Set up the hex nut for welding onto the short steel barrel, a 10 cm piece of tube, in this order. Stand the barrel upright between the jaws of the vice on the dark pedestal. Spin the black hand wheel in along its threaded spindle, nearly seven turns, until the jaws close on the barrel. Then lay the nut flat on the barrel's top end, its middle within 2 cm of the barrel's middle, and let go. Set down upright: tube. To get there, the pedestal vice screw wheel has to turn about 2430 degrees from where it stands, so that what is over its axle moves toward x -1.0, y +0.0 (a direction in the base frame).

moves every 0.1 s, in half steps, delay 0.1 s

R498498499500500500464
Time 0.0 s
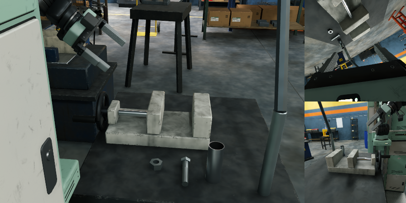C526 R477567456577564497528470591110e438483386

R500500496502502501500
R505502492505506503500
R514506485510510504500
R521510478516516505500
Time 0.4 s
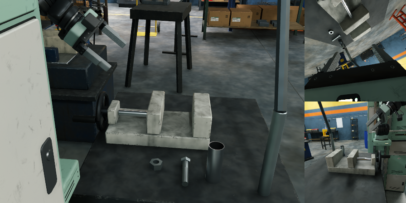C526 R478567455576565497531468590083e438483386

R527514472521522508500
R531516470521526511500
R534516469521526511500
R534516469524526511500
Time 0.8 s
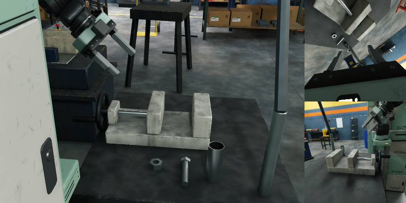C526 R485571449570571494548459577074e439482382

R532516468524526511500
R533514471524526511500
R534514472524526511500
R536512473524526511500
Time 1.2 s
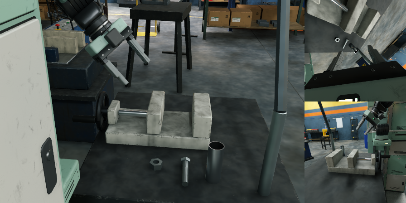C526 R492575443563577494565451558074e441482378

R538512474522526510500
R539512475522526510500
R537512476524526511500
R537510476524526511500
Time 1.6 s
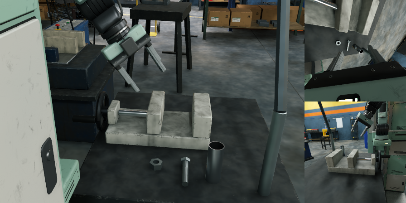C526 R501578438556583496579449535074e442482375

R538510474524526511500
R539512473524526511500
R538514470524526511500
R537516469522526510500
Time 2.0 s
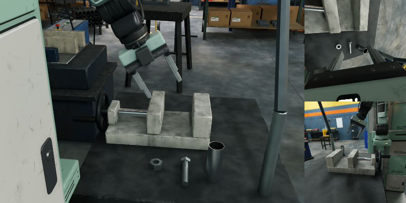C526 R510581433548588502587452508074e443481372

R535518468522526510500
R535518468524526511500
R536516466524526511500
R536516466524526511500
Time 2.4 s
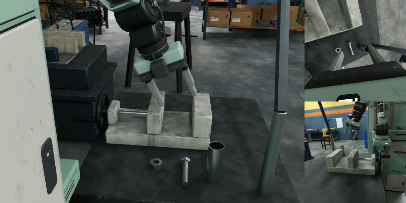C526 R518585426541591508590460482074e444482372

R533516467522526510500
R530518467522526510500
R527520465523526512500
R525520464523526512500
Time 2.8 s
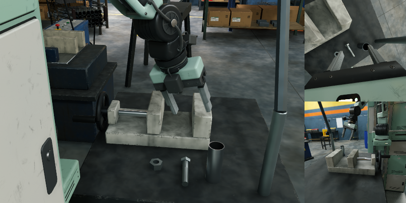C526 R526589419536592517587473459074e447482374

R524522466524526511500
R524522463523526508500
R523520465522526510500
R519516470521522508500
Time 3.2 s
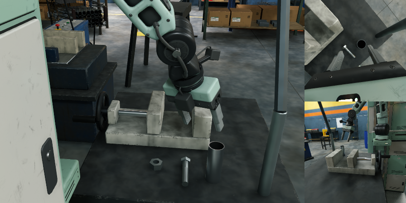C526 R532594411533591526578489439074e452483377

R517514477517518506500
R510508485511512505500
R505504492505506503500
hold
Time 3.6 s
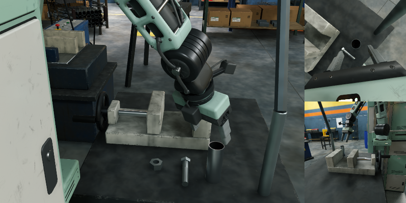C526 R535597407532589532571500429074e457484379

R498498499
hold
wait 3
R494498498
hold
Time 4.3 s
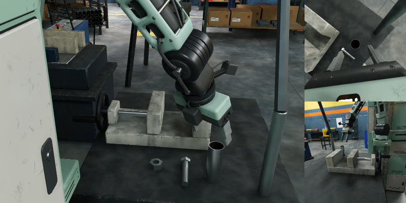C526 R535597407532589531570500429074e457484379

hold
R500500500
R503508502
R508520505
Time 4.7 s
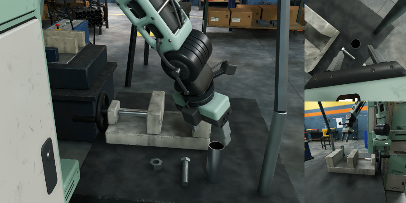C526 R535598407532589532571500429074e457484379

R515538510
R519550515
R516546515
R511536512501502498500
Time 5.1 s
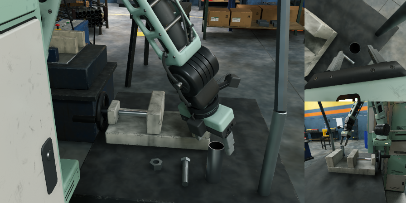C526 R539607409531590531571500429074e466487385

R507524507
R504514505
R502506501
R498500499
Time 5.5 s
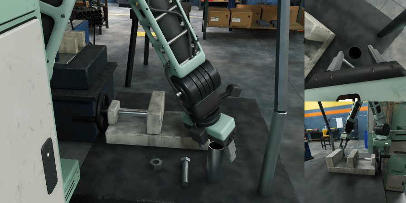C526 R541612411532589531570500429074e472489388

hold
R498498499500500500460
R498498499500500500460
R498498499500500500460
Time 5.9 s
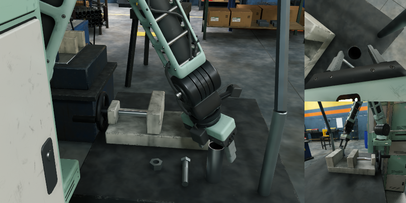C526 R541612411532589531570500428074e473490388

hold
R498498499500500500460
R498498499500500500490
R498498499500500500490
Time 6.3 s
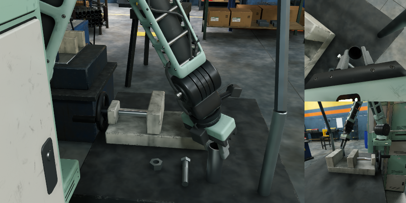C526 R541612411532589531570500429037e473490388

R498498499500500500490
hold
hold
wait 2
R498488499
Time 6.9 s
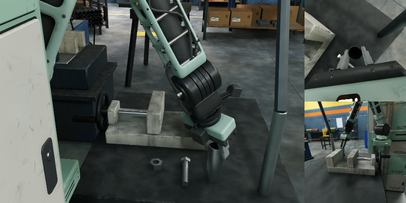C526 R541612411532589531570500429036e473490388

R497472501
R496448502
R496428507
R491410518
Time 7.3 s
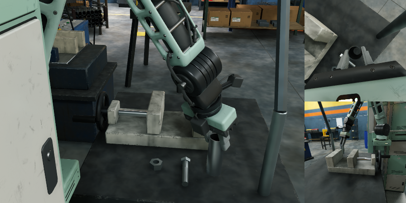C526 R540604412532589531570500429036e468488387

R487402532
R482408548
R479418560
R474436574
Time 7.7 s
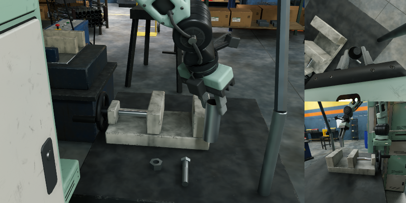C526 R537584420532589531570500429036e454483380

R471456586
R467476597
R464494601
R463504602
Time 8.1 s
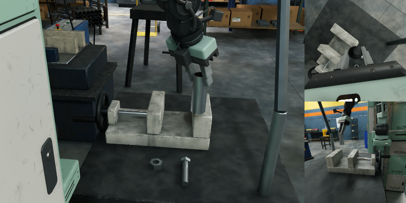C526 R531577440532590531570500428036e450483379

R464510601
R469526587
R477544566
R485558542
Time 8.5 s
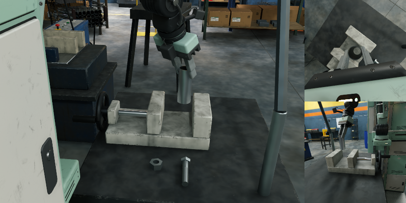C526 R524582460532590531570500428036e450485391

R491562518
R495548504
R497530498
R498512496
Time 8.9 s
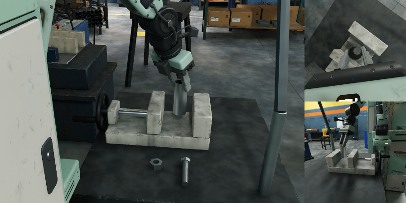C526 R522594464532589531570500429036e453488401

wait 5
R498496499
hold
hold
R504502498
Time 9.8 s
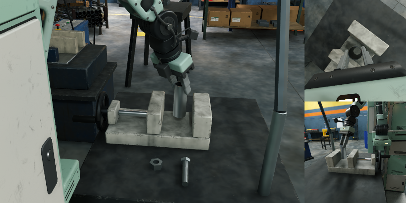C526 R523595464532589531570500428036e454488401

R508508498
R513516499
R515520498
R514520497499500497500
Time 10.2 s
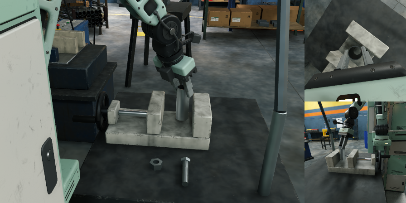C526 R525598464532590531570500429036e456489403

R509518496
R504512498
R501506498
hold
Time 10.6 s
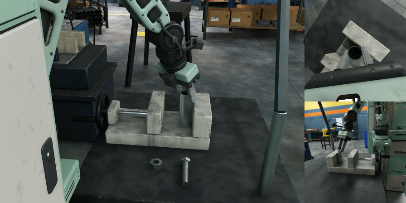C526 R527602464533589531570499429036e460491405

hold
hold
R497498498500500500520
hold
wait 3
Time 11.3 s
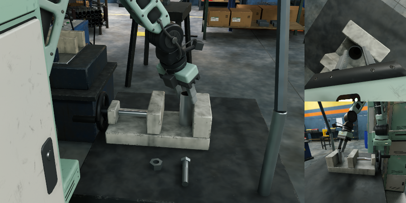C526 R527602464533589531570499429056e460491406

hold
R498494496
R494484494
R487466487502504501500
R480446480502508501500
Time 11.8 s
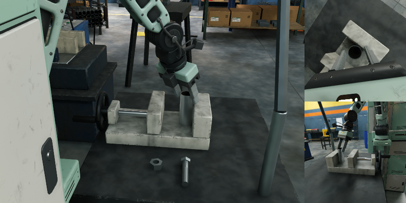C526 R527601463533589531570499428056e459491405

R472426473502514501500
R465410469502518501500
R458412469501522503497
R450428471502526504500
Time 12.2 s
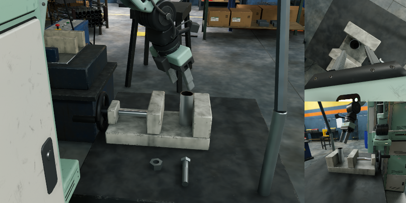C526 R521586458535589529563501422056e449485394

R437454479503528502500
R422486488502526501500
R409514497502526501500
R399530502503526502500
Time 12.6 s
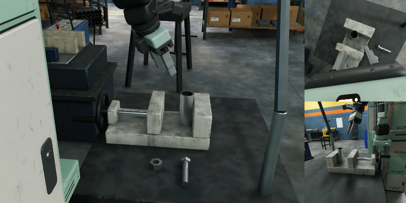C526 R508576454538589524547503412053e444482378

R395538504502526504500
R395540504502528504500
R395540504502528504500
R396540503503526502500
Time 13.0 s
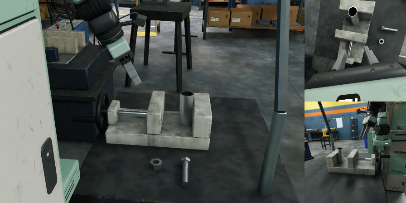C526 R486584454541590517528506404053e442482377

R396540503505526503500
R395540504504526505500
R397542506502526504500
R402542504502524504500
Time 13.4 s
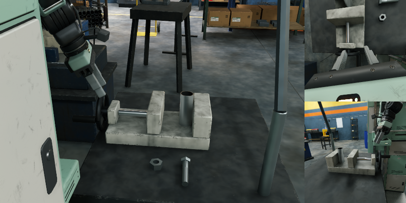C526 R464593455542590512509509401053e436483385

R420542503502522504500
R444544502503518502500
R470538502502510501500
R490528501501504503500
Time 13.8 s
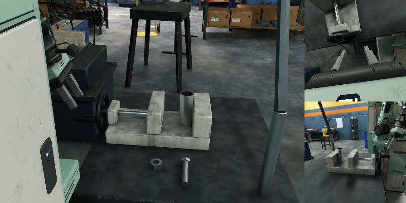C526 R447602456542590506492511401053e427486395

R500516500501502503500
hold
hold
hold
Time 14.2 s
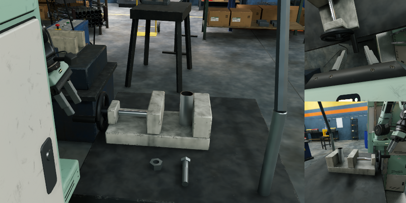C526 R446607456541591505490511401053e425487399

R504510498
R508522498e483510520
R517538499e476516534
R521550501e478524545
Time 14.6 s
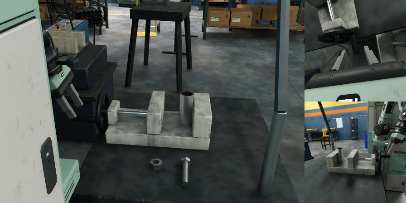C526 R447610456541591505490510401053e423488401

R523552501e483526549
R521544501
R514530500
R508518498
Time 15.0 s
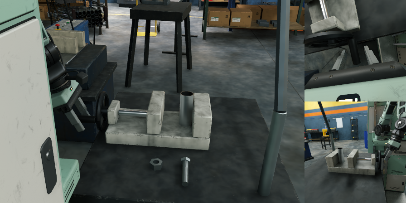C526 R452621457541591505490510401053e419493411

hold
hold
R498498499
R498498499500500500466
hold
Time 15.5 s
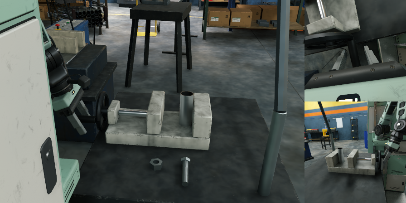C526 R453623457541591505490510401053e418495413

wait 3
R499500494500500500495
hold
hold
R499514497
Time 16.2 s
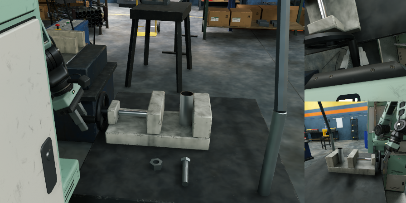C526 R453622457541591506490511401022e418495413

R500532500
R501552510
R502566523498502499507
R505568544497502501505
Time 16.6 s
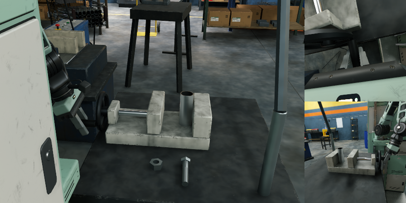C526 R453628458541591507490512401022e414499418

R506558561500500500500
R508532574
R508504581e545520538
R508466576499502502506
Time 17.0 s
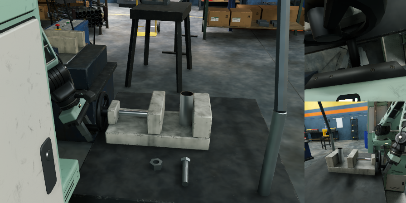C526 R454639470542591506490511401023e412510432

R507434564499502502505
R505408541499502502507
R501392517501500503505
R496392483499500502500
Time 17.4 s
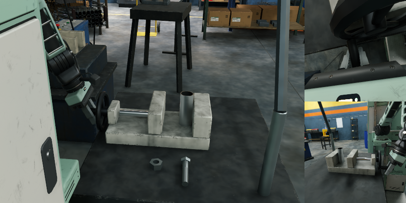C526 R455629484542591506490511401022e421506431

R495400456497502501507
R491422435
R491446425498500499505
R490478418
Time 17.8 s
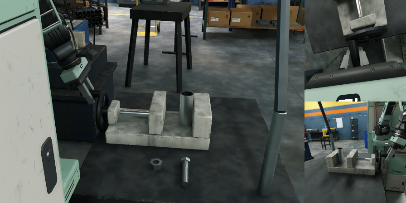C526 R455610477541591505490510401022e426494415

R490508415
R491544425
R491576435
R495594466498500499507e467538562
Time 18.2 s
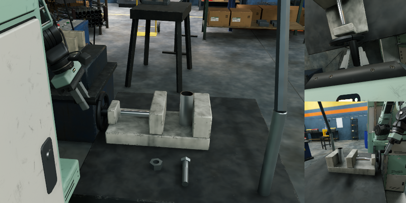C526 R453610461541591506490511401022e426490406

R498604492e459556587
R502600520496500502504e460570600
R506588542499500502507e469574594
R507568559499502502505e496564578
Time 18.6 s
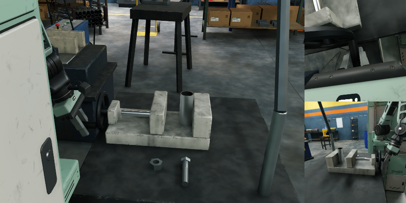C526 R453630460542591506490511401022e417500421

R508544569
R510514577
R510480577499500502506
R509444565
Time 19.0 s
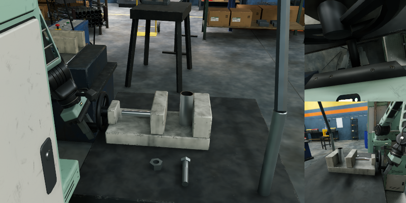C526 R454639474542591506490511401022e418509433

R507416549499502502505
R503398521499502502507
R498392492499502502506
R496404462e525442423
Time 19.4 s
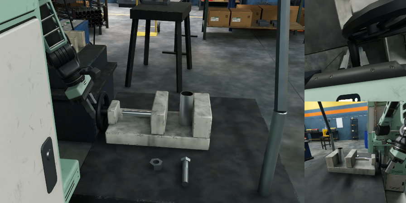C526 R456624485542591505490510401023e426503428

R493418441e519446417
R491444425e511454424
R490470415e507464433
R488508414
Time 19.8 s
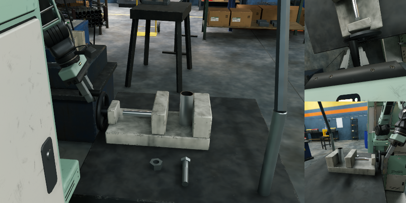C526 R455607475541591506490511401022e430492412

R489540420
R492572438
R495592459
R497606486
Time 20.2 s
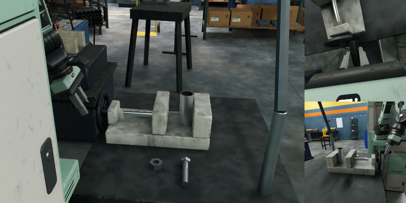C526 R453613459542590507490512401022e428490407

R500604514
R503588540
R506572554e498564582
R508548569e521550563
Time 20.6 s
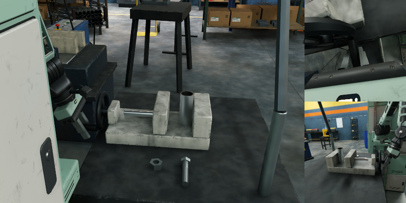C526 R453633462542590506490511401022e419502425

R508520576e535534546
R510484577e543510522
R508448569e547486497
R506418551e546466472
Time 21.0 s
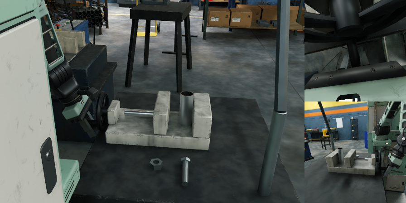C526 R455638477542591505490510401022e423509434

R502402527e536454454
R499392497e529444436
R496394469e522440421
R493416444e514446419
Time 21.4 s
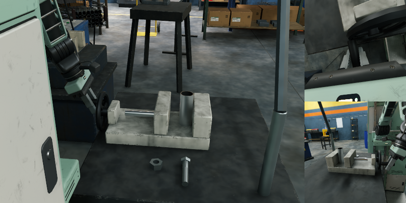C526 R455619484542591506490511401022e431500426

R491438428
R489466420
R489496417
R489532420
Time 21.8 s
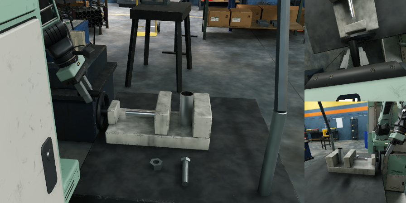C526 R454607471541591507490512401022e433490409

R492566431
R493590455
R495602478
R500594504
